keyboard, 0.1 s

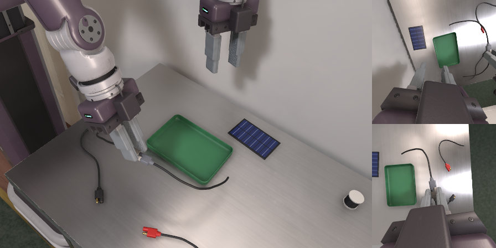R -61 457 329, 35 90 -27, -52 -5 -85, 16. L 101 369 484, 6 98 -16, -88 -3 -47, 42. Camera 1427, 6 76 65, 100 -7 0

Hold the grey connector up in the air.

R> r4 s1 k1 q3 x16 L> a6 r1 s6 k1 e4 l1
